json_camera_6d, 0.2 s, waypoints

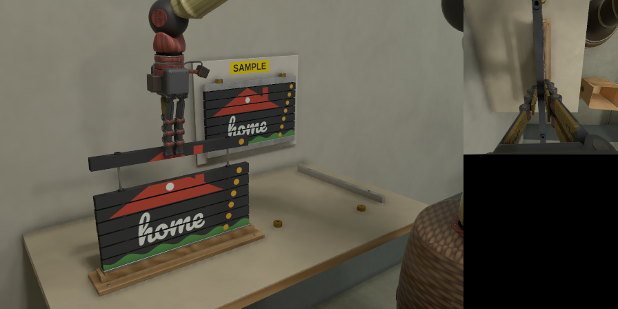R -140 -20 941, -3 95 32, 55 28 -78, 14. Base. Camera 538, -2 -96 -29
{"arm": {"position": [-0.140, -0.020, 0.941], "rotation": [0.833, -0.148, 0.533, 0.552, 0.283, -0.785], "gripper": 0.014}, "base": [0.000, 0.000, 0.000]}

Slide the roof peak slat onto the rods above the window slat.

{"arm": {"position": [-0.139, -0.014, 0.942], "rotation": [0.833, -0.149, 0.532, 0.552, 0.282, -0.785], "gripper": 0.000}, "base": [0.000, 0.000, 0.000]}
